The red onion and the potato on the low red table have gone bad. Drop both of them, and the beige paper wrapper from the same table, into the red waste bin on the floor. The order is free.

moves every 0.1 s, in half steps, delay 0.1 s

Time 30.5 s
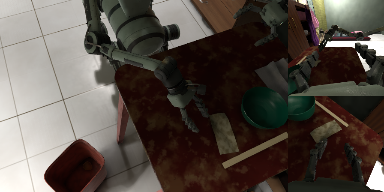C563 R558700330556572460442500419060e459689404 L595662402415507448448484584116e613698501

R563494517498494500500
R545496511500496498500
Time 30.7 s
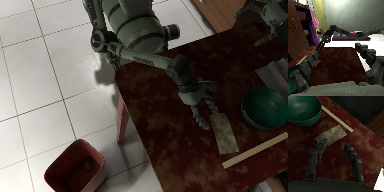C563 R566700333557572461444500417060e466687404 L595662402415507448448484584116e613698501

R522500506
hold
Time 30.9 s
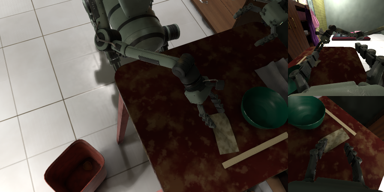C563 R570699334558572462445500417060e470685405 L595662402415507448448484584116e613698501

R500500500
hold
R502502498
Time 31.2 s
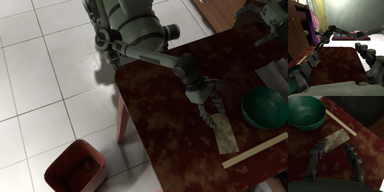C563 R570699334558572462445500417060e470685405 L595662402415507448448484584116e613698501

R511510493500502500500
R525524486500504500500
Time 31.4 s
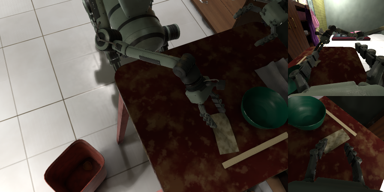C563 R571700334558572462445500417060e471685405 L595662402415507448448484584116e613698501

R538540479500508500500
R542552475500512500500
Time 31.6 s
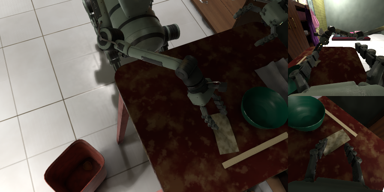C563 R573702332558572461444500417060e473684405 L595662402415507448448484584116e613698501

R536556477498510500500
R525554482498506500500
